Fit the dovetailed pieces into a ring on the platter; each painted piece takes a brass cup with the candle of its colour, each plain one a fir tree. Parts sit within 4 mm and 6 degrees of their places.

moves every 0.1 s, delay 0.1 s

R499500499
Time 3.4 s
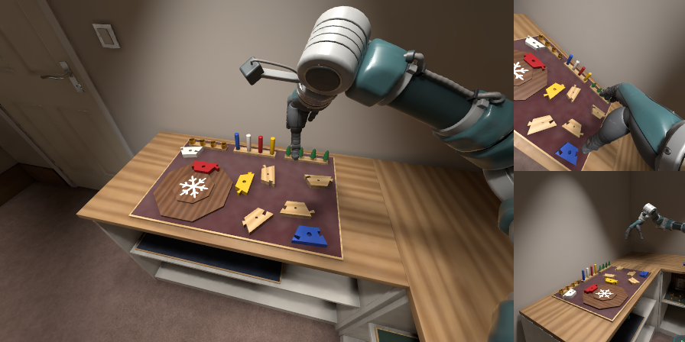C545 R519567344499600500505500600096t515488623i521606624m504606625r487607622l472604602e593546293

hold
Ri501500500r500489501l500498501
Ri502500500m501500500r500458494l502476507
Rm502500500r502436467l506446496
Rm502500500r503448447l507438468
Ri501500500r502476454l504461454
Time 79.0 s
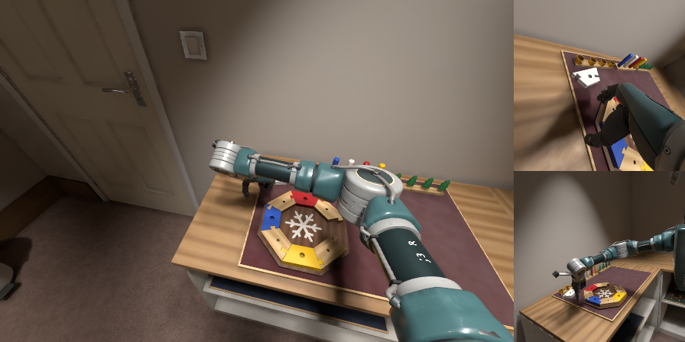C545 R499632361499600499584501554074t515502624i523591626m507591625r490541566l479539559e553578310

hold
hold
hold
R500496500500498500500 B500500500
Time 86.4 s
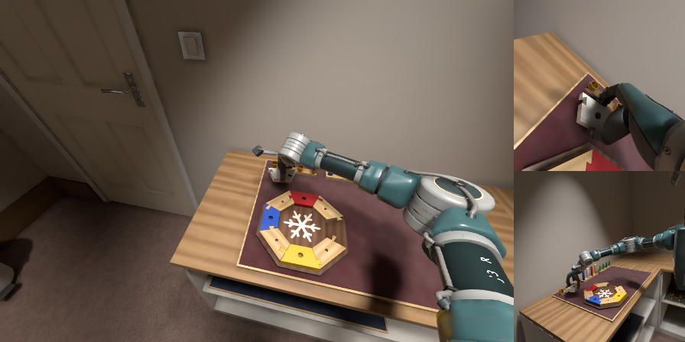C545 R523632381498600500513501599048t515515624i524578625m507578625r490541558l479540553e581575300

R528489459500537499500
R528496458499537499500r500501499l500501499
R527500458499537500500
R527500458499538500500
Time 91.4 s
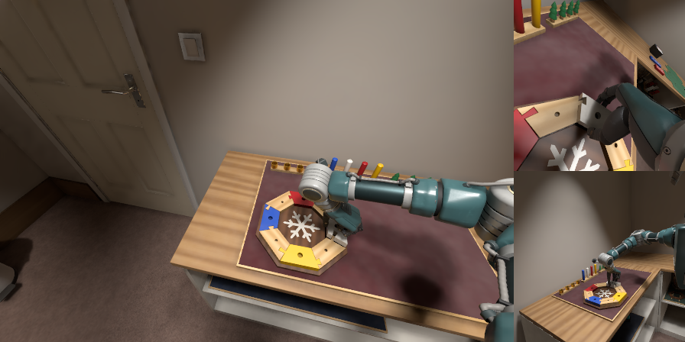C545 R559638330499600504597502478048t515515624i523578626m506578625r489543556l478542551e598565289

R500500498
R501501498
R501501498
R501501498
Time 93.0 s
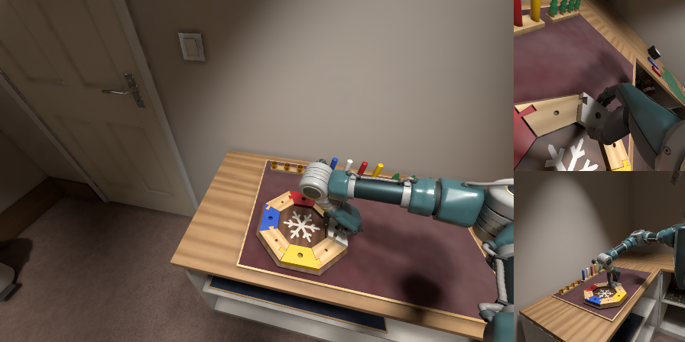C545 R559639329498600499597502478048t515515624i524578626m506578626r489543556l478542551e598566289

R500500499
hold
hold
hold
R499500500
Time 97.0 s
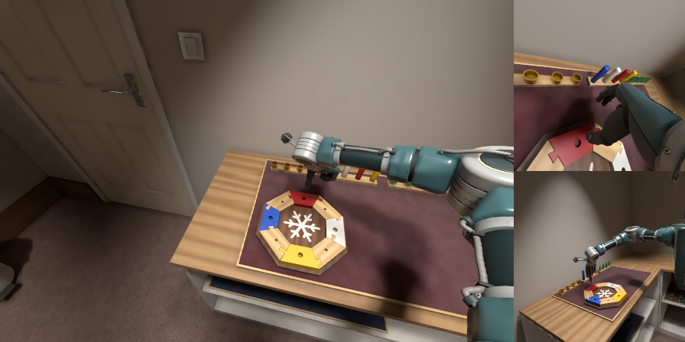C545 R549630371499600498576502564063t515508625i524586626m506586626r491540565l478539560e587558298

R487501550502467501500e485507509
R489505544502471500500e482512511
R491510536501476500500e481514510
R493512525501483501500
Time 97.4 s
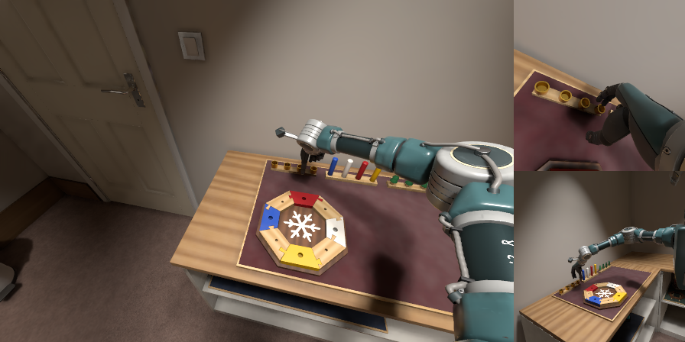C545 R544630390499600499543502590063t515508625i524586626m506586626r491540566l478539560e581559302

R495512515501490501500
R498511506501495500500
R499507502501498500500
hold
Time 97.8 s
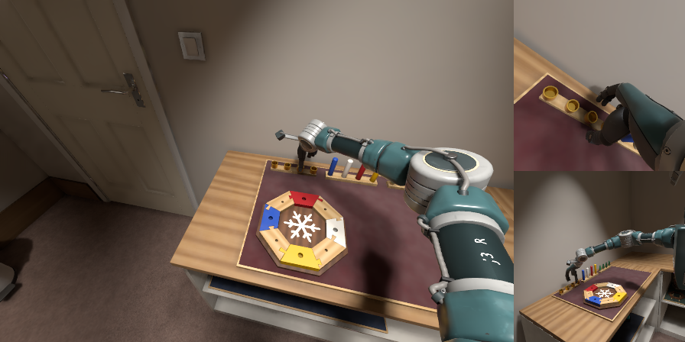C545 R542635400499600499522501597063t515508625i524586626m506586626r491540566l478539560e576564305

hold
hold
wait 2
R499502499t500504500i500497500m500495500
R500505499
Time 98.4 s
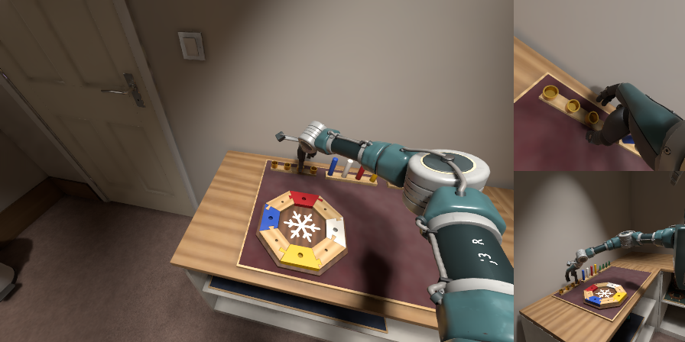C545 R542636401499600500521500598063t515508625i524586626m506586626r491540566l478539560e575564305

R500506499t500504500i500497500m500495500
R500506499t500504500i500496500m500494500
R499507498t500504500m500494500
R499507498t500504500i500496500m500494500
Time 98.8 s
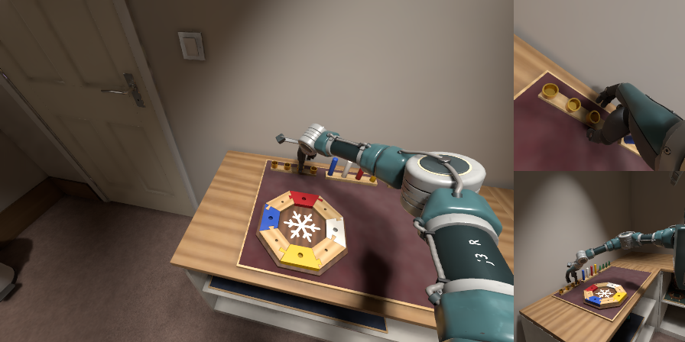C545 R543638401499600500521501598055t515511625i524583626m506581626r491540566l478539560e575566305

R499506499t500504500i500495500m500494500
R499505499t500504500i500495500m500494500
R499503499t500504500i500494500m500494500
R499502499t500504500i500494500m500494500
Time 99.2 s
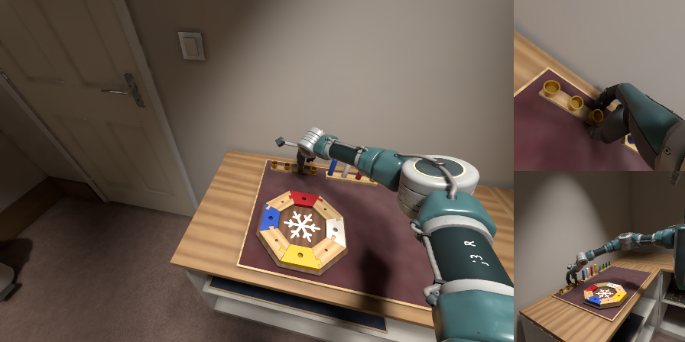C545 R542641401499600500521501598044t515516625i524578626m506573626r491540566l478539560e574568305

Rt500505500i500493500m500494500
Rt500505500i500493500m500494500
Rt500505500i500493500m500494500
Rt500505500i500493500m500499499
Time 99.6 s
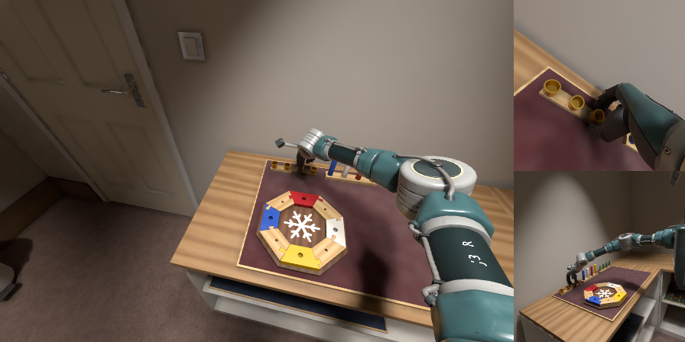C545 R542642401499600500521501598030t515522625i524569626m506566626r491540566l478539560e574568305

R499500498t500505500i500493500
R499500498t500505500i500493500
Rt500504499i500496499m500496499
Rt501511497i499493497m500492497r499500498l501500498
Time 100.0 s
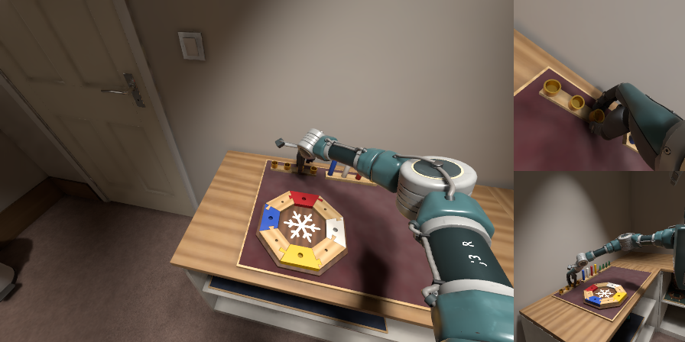C545 R542642401499600500521500598023t515526625i524563627m506565626r491540566l478539560e574568305

Rt501516495i498491496m500489496r500500497
Rm500491497l501500497
Rt501516496m499490497r500500497
Rr500500497l501500497
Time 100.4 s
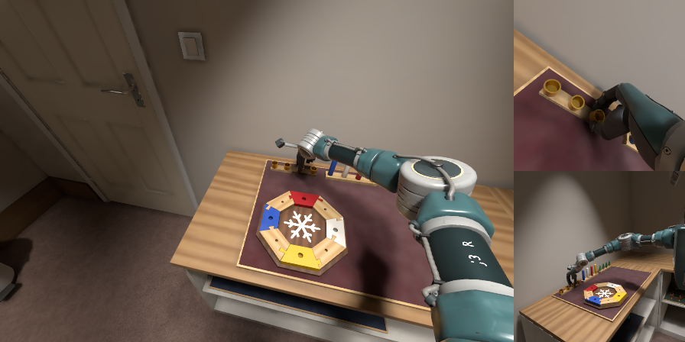C545 R542643401499600500521500598020t516528624i524562625m507564625r490540563l479539558e574568305

R499498498i498491497
R499492498t501517495m500490496r500500497l500500498
R499484496500499500500t501518495i498490497m500489496l500500498
R497472488500495500500t501520494i498489497m500488495r500500497l500500498e515481494
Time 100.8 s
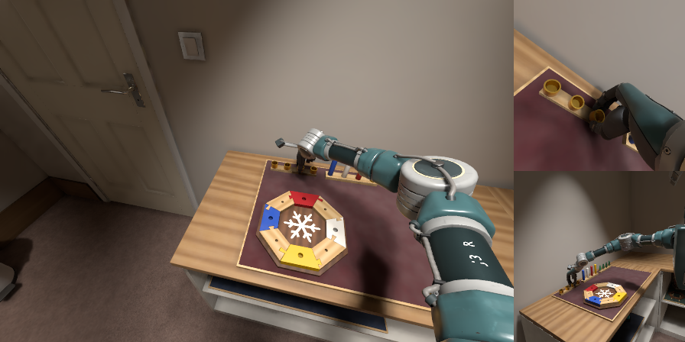C545 R542642400499600500521501598019t516528624i524562625m506564626r491540560l479539555e575568305

R495465476500489500500t501521493m500487495l500501498
R494468461500482500500t501523492i498489496r499501498
R492478449500476500500l500501499
R490488441500471500500l500501499
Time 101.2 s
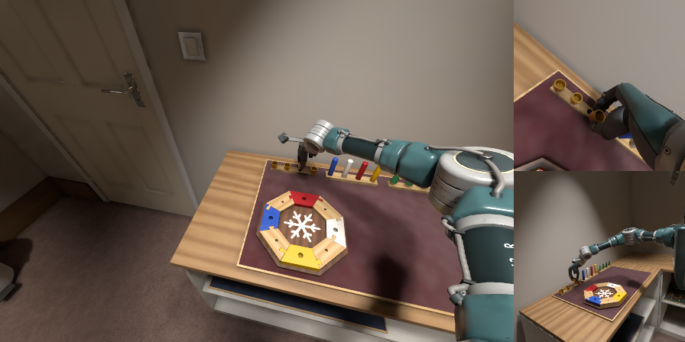C545 R541630391499600500506500600019t516528624i524561626m506563626r490540558l479540552e586559299

R489496437499469500500r500501499
R489499436499469500500
R489500437499469500500
R488500437499468500500m499487494r500502499l500501499
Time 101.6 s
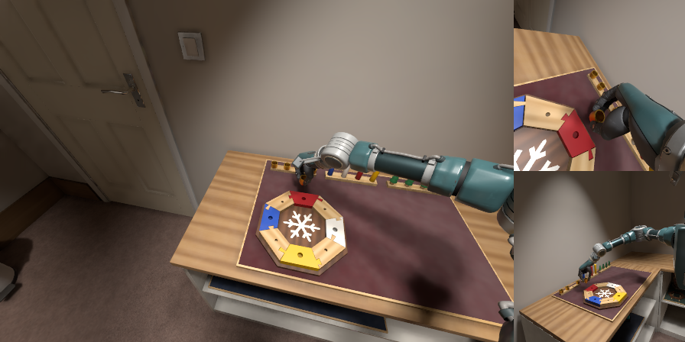C545 R538627370500600500470500595019t515528624i524561625m506563626r490541557l478541552e602558285

R488500436499468500500
R489500436499469500500
R489500436499469499500
R489501438499470499500
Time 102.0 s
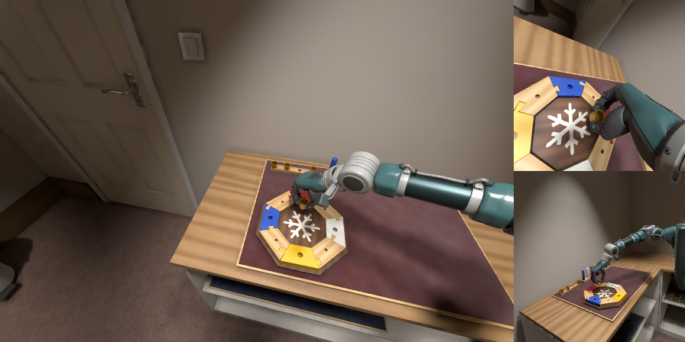C545 R534627344501600500431500573019t515528624i523561625m505563626r490543556l478542551e612558272

R490502442499471500500
R491506451499475500500
R493511461499480500500
R495513473499487500500e501494499
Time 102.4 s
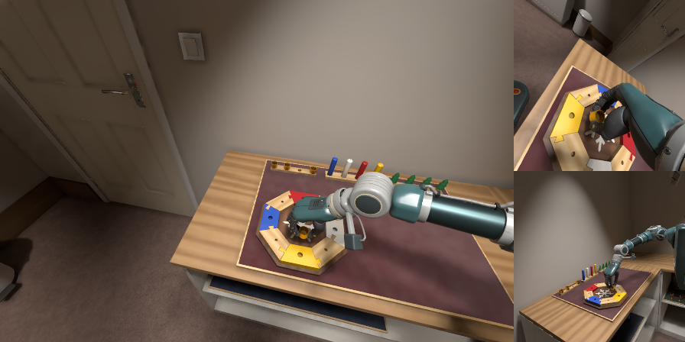C545 R530628317502600501406501535018t515528624i523561625m505563626r490543556l478542551e617560264

R497512484500493500500
R497508493500497500500
R499506496
hold
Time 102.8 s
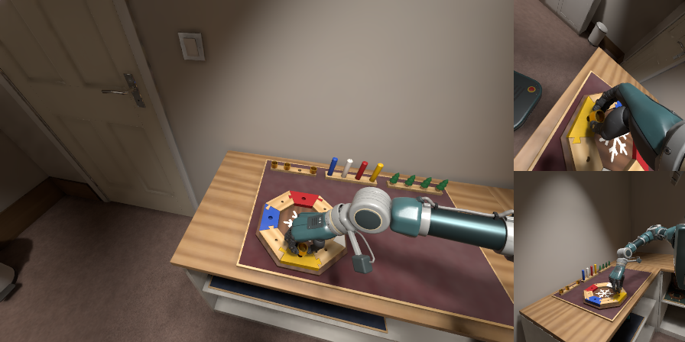C545 R529633310502600502403501523018t515528624i523561625m505563626r490543556l478542551e617559264

R499500499
hold
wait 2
R499500499
R498502500501499500500
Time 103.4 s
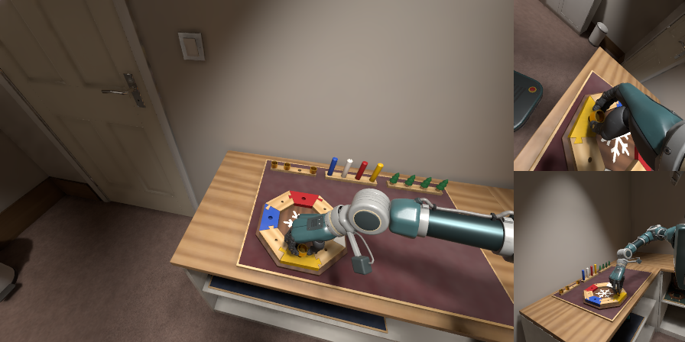C545 R529634310502600501403502522018t515528624i523561625m505563626r490543556l478542551e617559264

R497503500
R498503499501500499500
R498503499
R499504499
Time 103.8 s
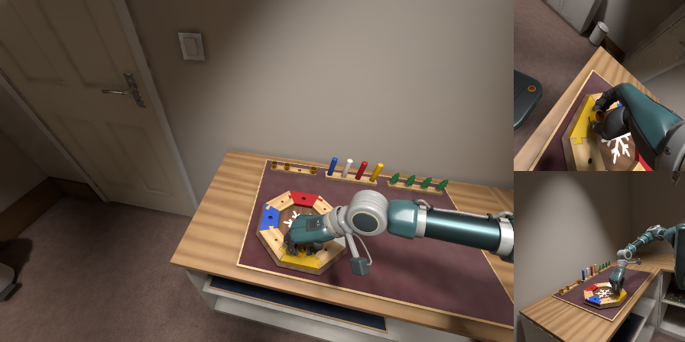C545 R528635310502600502402502522018t515528624i523561625m505563626r490543556l478542551e616559264

R499505499
R499505499
R499505499
R499505499
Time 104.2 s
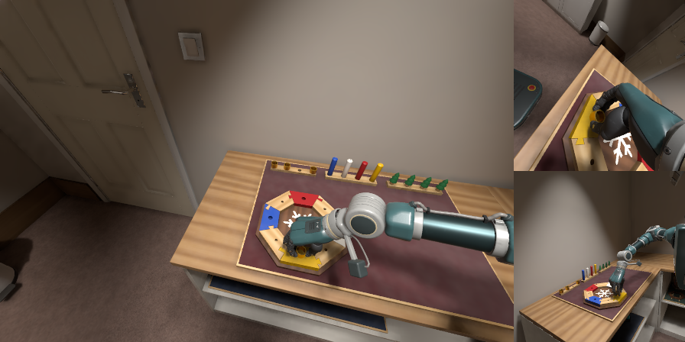C545 R528637310502600502402502522018t515528624i523561625m505563626r490543556l478542551e616560265

R499504499
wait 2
Rt500517495i499492497m500490496
R499499499t500506499i500497499m500497499
Rt500499500i500501500m500501500
Rt500499500i500502500m500501500
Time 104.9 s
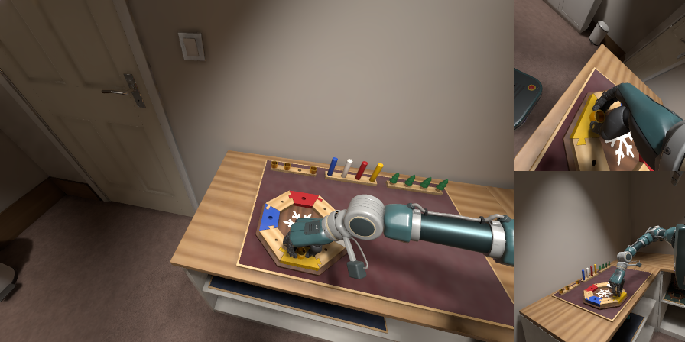C545 R528638310502600502402502522020t515527625i524561625m505563626r490543556l478542551e616561265

Rt500499500i499502500m500502500
R499498499t500498500i500502500m500502500
R499493500t500495500i500507500m500506500r500499501l500499501
R499486501500501500500t500490500i500513500m500511500r500499502
R501479507500504500500i500513500m501511500r500498506l501498505
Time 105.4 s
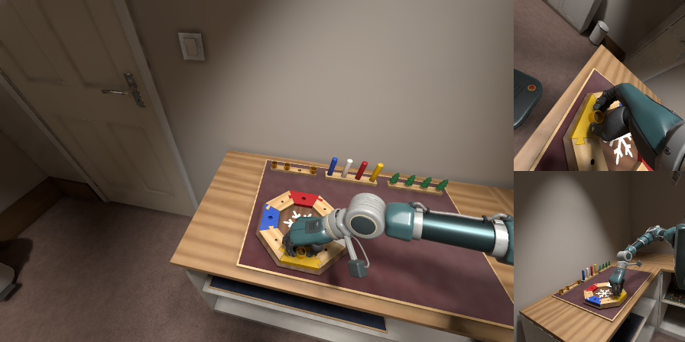C545 R528637310502600502402502522027t515524625i524565625m505567626r490543556l478542551e616560265

R504476517500509500500r500499505l501499503
R509483532500516500500t500498500r500497505l501498506e499491501
R513491545500523500500r500498503e497494507
R516496553500527501500r500499503l500499504e495497511
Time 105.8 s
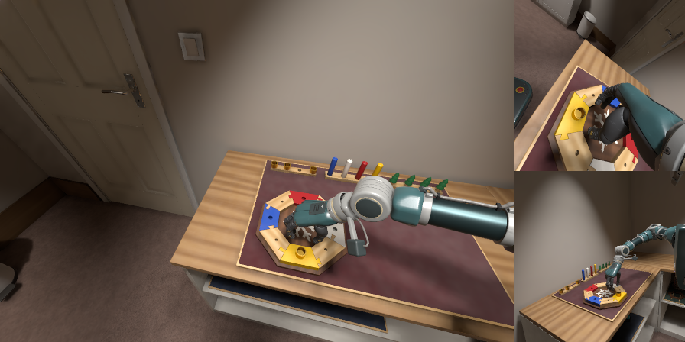C545 R531629317502600501406502535047t515516625i524577625m506578626r490541561l479540555e616557265

R517499556500529501500e492498515
R518500558501530500500
R518500559501531500500r500501501
R517498559501531500500r500501501
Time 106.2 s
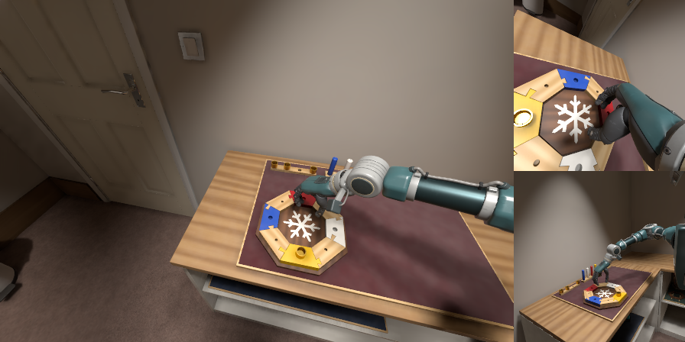C545 R538628341501600500428501569047t515515625i524578625m506578626r490539564l478539559e613556271

R517500558501530500500r500501501e482501527
R518500558501530500500r500500501e479499528
R518500558501530500500e476502530
R517500557501530500500e472505531
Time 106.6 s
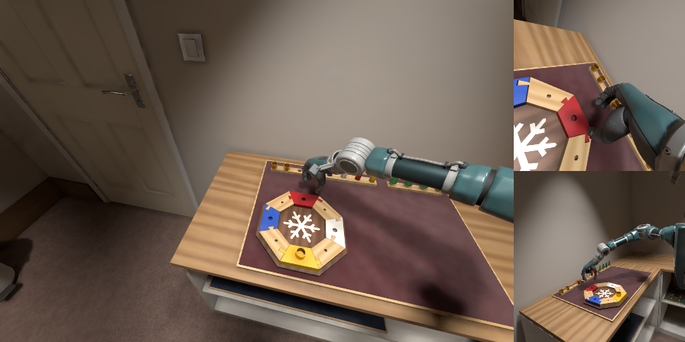C545 R547628369500600499469501595047t515515625i524578625m506578626r490540566l478539559e606556282

R517500555501529500500e469505532
R515506549501526499500
R512512541501522499500
R508515529501516499500
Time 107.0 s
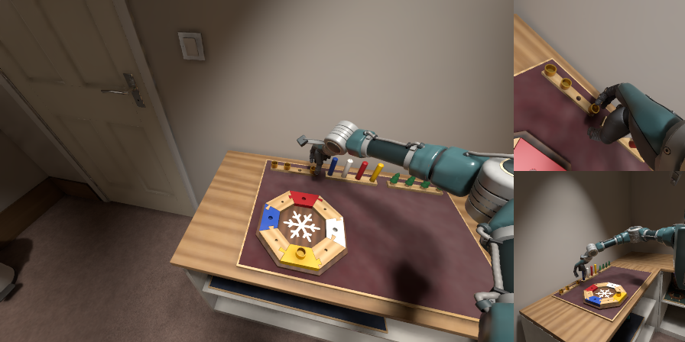C545 R553629388499600499504501600047t515515625i524578625m506578626r490540566l478539559e593558294

R505515518501510500500
R503512508501505500500
R501508502
R499503500
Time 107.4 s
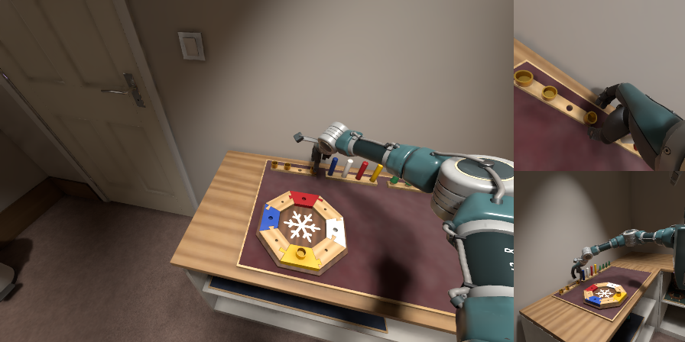C545 R556635398498600500521500598047t515515625i524578625m506578626r490540566l478539559e585563299

R498501499500500499500
hold
hold
hold
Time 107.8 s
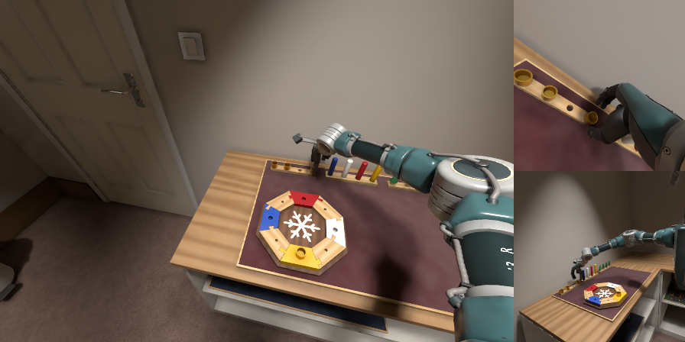C545 R556636398499600500522500598047t515515625i524578625m506578626r490540566l478539559e584564300

R499505499t500506500i500495500m500494500
R498510498
R498513498500500499500i500495500m500494500
R499511499t500505500i500495500m500494500e494503503
R499509499t500505500i500495500m500494500e495502502
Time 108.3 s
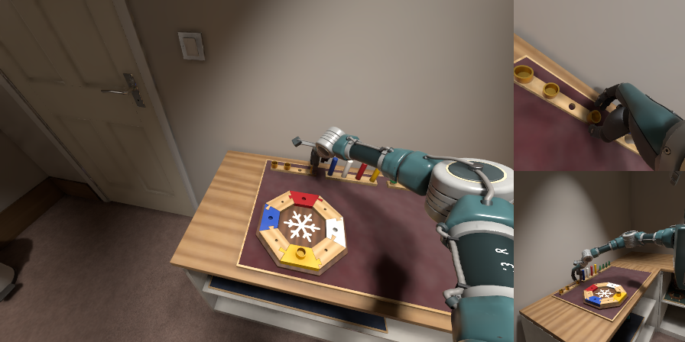C545 R555640398499600500521500598037t515520625i524573625m506572626r490540566l478539559e583566300

R499505499i500495500m500494500e496505503
R499503498t500505500i500495500m500494500
Rt500505500i500495500m500494500
Rt500506500i500495500m500499500
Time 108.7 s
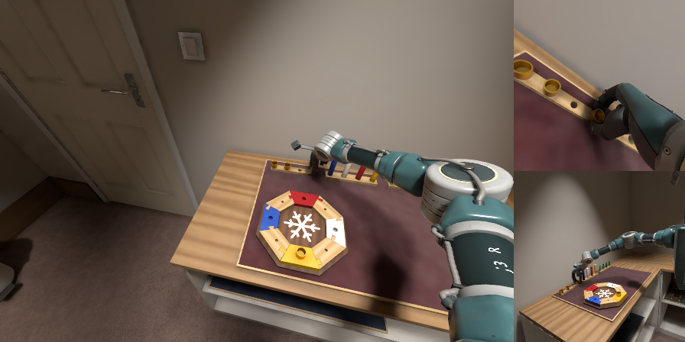C545 R556642398500600500522500598027t515525625i524568625m506566626r490540566l478539559e582566301

Rt500500499i500495500m500499499
Rt500506498i500498499m500495498
R499500499t501515496i499494498m500490496r500501498l501501498
Rt501518495i499493497m500489496r500500497
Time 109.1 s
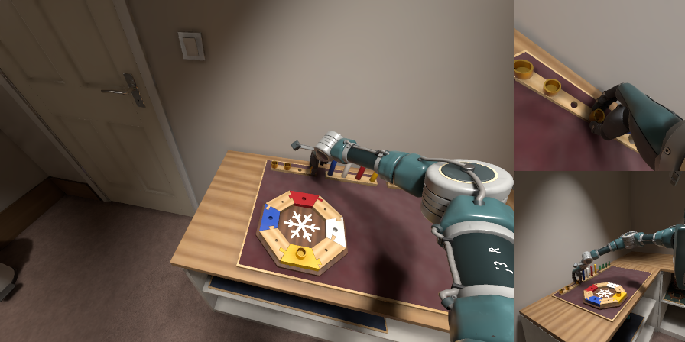C545 R556643398500600500522500598022t515527624i524564626m506565626r490540566l478539559e583566301

Rl501501497
Rr500500497
Rr500500497l500500498
R499498499l500500498
R499492498r500500497l500500498
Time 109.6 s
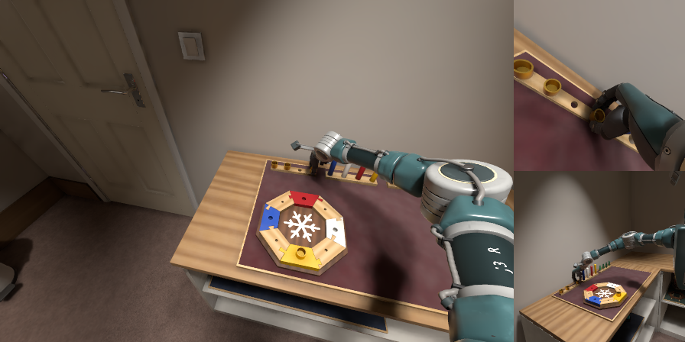C545 R556643398500600500522500598020t515528624i524563625m506564626r491540562l479540556e582567301

R499483496
R500471487r499500497l500501498
R500464475t501517495m499489496r499501497l500501498
R501468460l500501498e533478477
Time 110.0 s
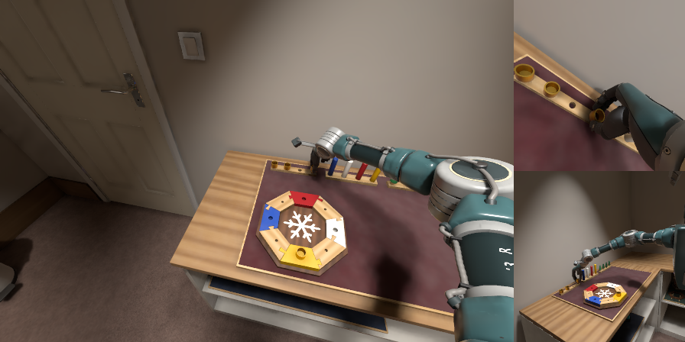C545 R556637396500600500522500598020t515528624i524563625m506564626r490540559l479540554e586563299

R501478447t501520494i498493498m500488495l500501498e536481470
R502489439499500501500t502522493i498491498m500487495r500502499e537488465
R502496435t502523492i498491497m500486494e534496464
R501500434e531500463
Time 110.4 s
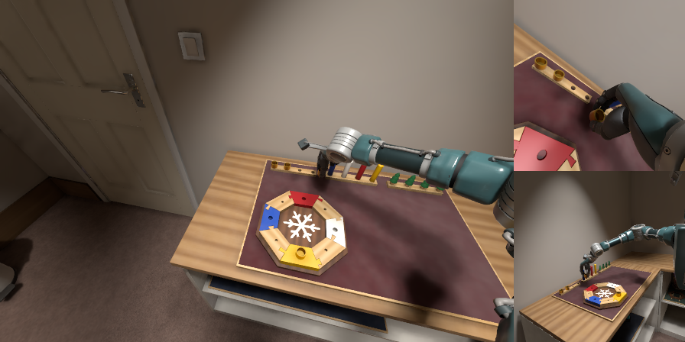C545 R557627376500600501522500598019t516529624i524563625m506564626r490541556l478542551e601555287

R501500435e528501462
R501501437499500501500e525501461
R501502439
R501506448
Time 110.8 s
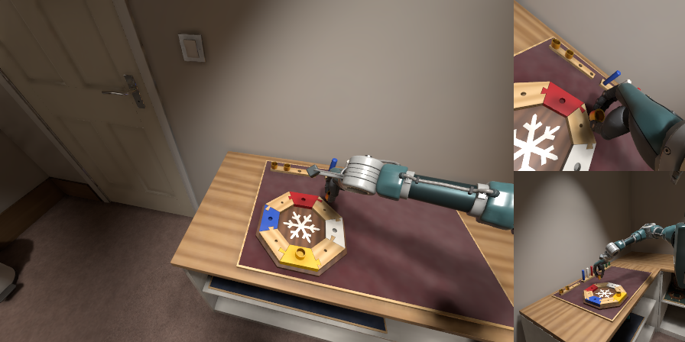C545 R558628350499600500522500598019t516529624i524563625m506564626r490543556l478542551e613556271

R501511458
R500514471
R499513482
R499509492
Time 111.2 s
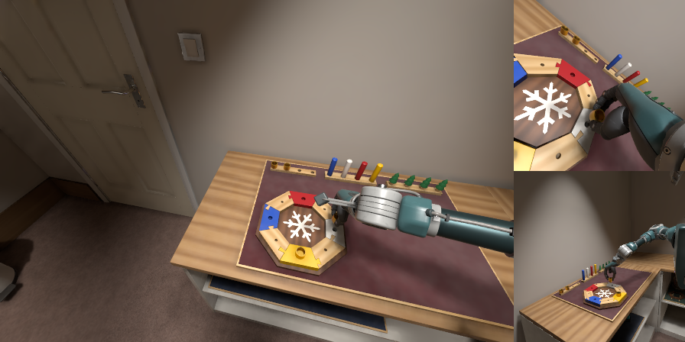C545 R558631332498600500522501598019t516529624i524563625m506564626r490543556l478542551e618558260

R499505497
hold
hold
Rt501522492
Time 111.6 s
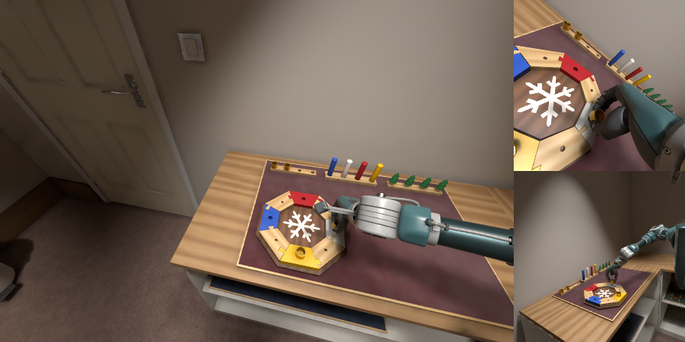C545 R558634330498600499522501598019t516529624i524563625m506564626r490543556l478542551e619560259

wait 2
R499500499
R500502499500500499500
R500503500500500498500
R499503500
R499504499
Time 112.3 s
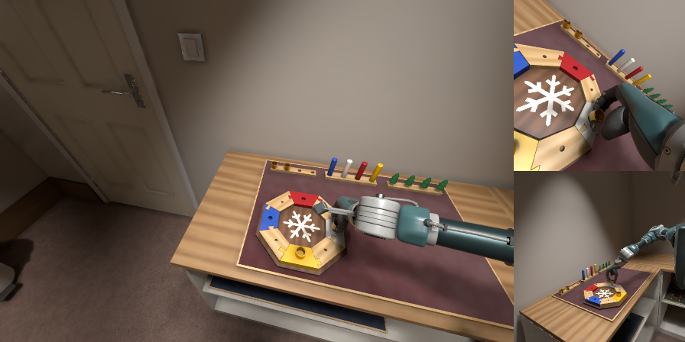C545 R559635330500600499522501598019t516529624i524563625m506564626r490543556l478542551e618560260

R499505499
R499504499
R499504499
R499505499
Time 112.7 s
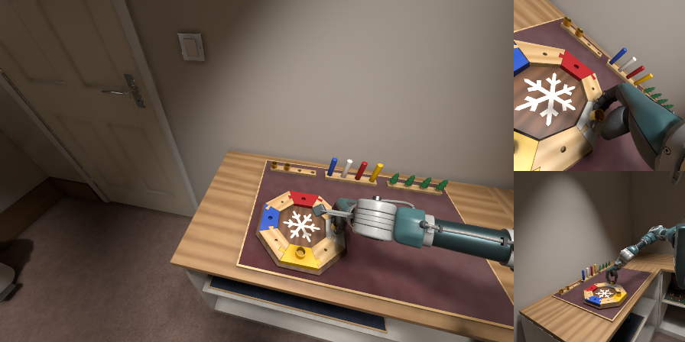C545 R559637330500600499522501598019t516529624i524563625m506564626r490543556l478542551e618561260

R499505499t500522493
R499503499
hold
hold
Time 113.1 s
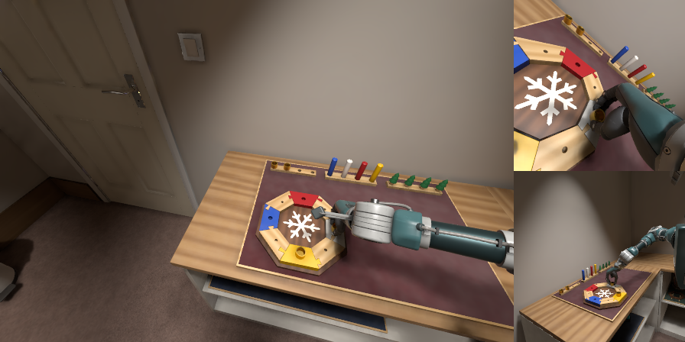C545 R559639330500600499522501598019t515529624i524562625m506564626r490543556l478542551e618561261

Rt500511497i499496499m500493497
Rt501500500i500500501m500499500
Rt500499500i500501500m500501500
Rt500499500i500502500m500502500
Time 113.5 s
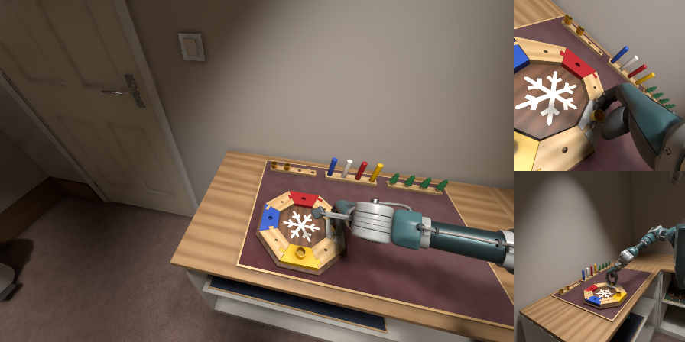C545 R559639330500600499522501598022t515527624i524563625m506565626r490543556l478542551e618561261

Rt500499500m500502500
R499498499t500498500i500503500m500503500
R499492500t500492500i500509500m500509500r500499502l500499503
R499485501t500489500i500513500m500511499r500498506
R496479507t500491500i500510500l501498506e500490503
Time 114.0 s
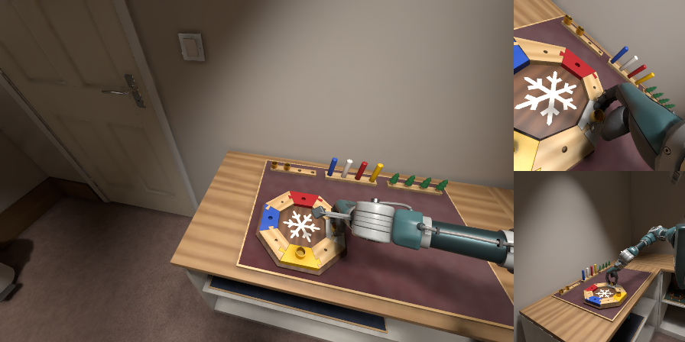C545 R559638330500600499522501598029t515524624i524568625m506569626r490542556l478542551e618561261

R492477516r500499503l500499504e495488511
R486482531t500499500r500500502l500500503e489491525
R482491544r500500502l500500502e481494537
R478497552e474497544
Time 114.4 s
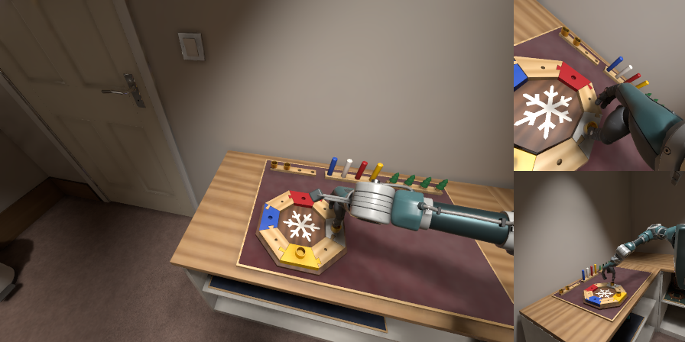C545 R556629337500600499522501598047t515516624i524577625m506578625r490541562l478540557e616557266

R477498555r500500502e471499543
R476499556r500500502l501500501e467500542
R477499556r500500502e464501540
R477499556e462502537
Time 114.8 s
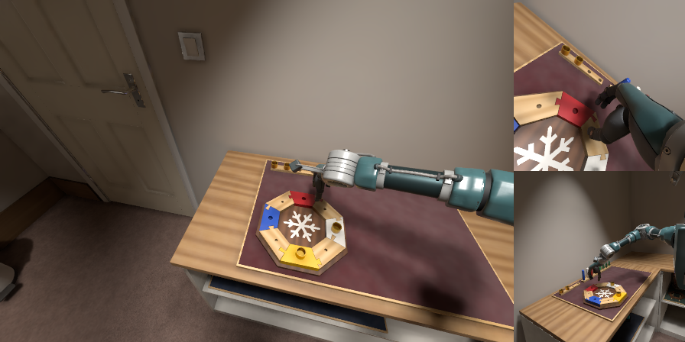C545 R547628360500600499522501598047t515516624i524578625m506578625r490541564l478540558e603556284

R477499556l500499501
R477500555
R478501553
R481506547
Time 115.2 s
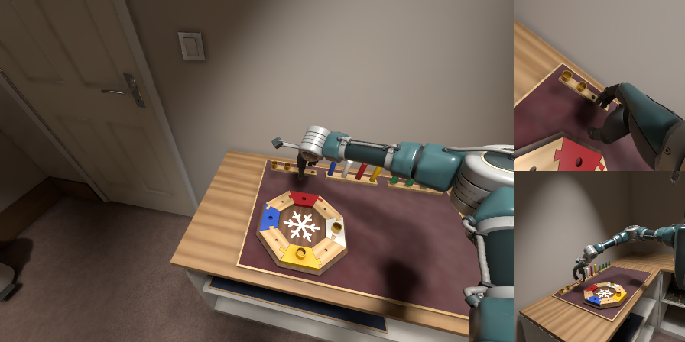C545 R538628381500600498522502598047t515516624i524578625m506578625r490540566l479539559e586557299

R484512539502500500500e458513519
R489515528e465513514
R493514518e474514509
R497512508
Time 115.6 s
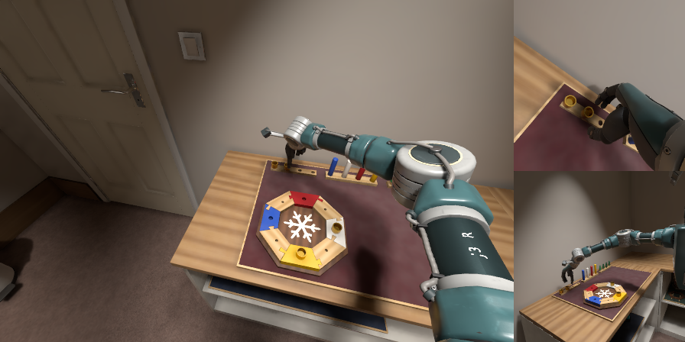C545 R530633401499600499522501598047t515516624i524578625m506578625r490540566l478539560e569562307

R498507503
R499503500
R499501499
R500500499500500500500
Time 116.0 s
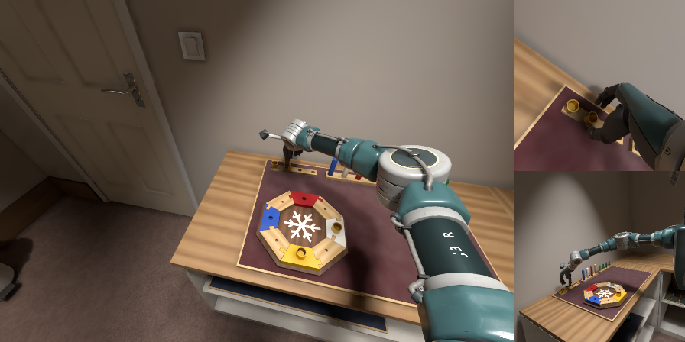C545 R529636404499600500522500598047t515516624i524578625m506578625r490540566l478539560e565565309

hold
hold
R499499498
hold
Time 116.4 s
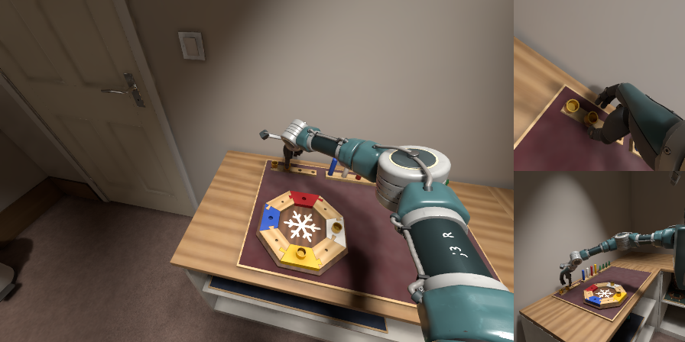C545 R529636404499600500522500598047t515516624i524578625m506578625r490540566l478539560e565566309

hold
R499504499t500503500i500498500m500497500
R499509498t500505500i500495500m500495500
R498512498t500505500
